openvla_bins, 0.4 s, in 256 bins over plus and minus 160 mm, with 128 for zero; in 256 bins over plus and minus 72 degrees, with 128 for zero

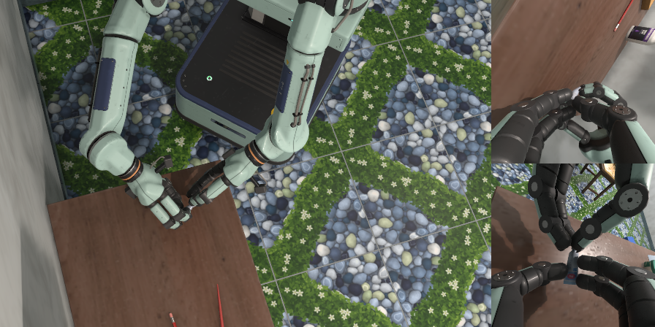R -154 120 1708, 57 56 60, 25 58 -77, 11, tips 0 -19 159, 15 15 160, -15 15 160. L -117 82 1695, -75 56 36, -14 39 -91, 0, tips 0 9 175, 15 -10 177, -15 -6 176. Camera 1697, 9 -35 -93

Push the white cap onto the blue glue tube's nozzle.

128 128 128 128 128 128 0 128 128 128 128 128 128 128 128 128 129 127 131 87 155 139 0 128 128 128 128 128 128 128 128 128
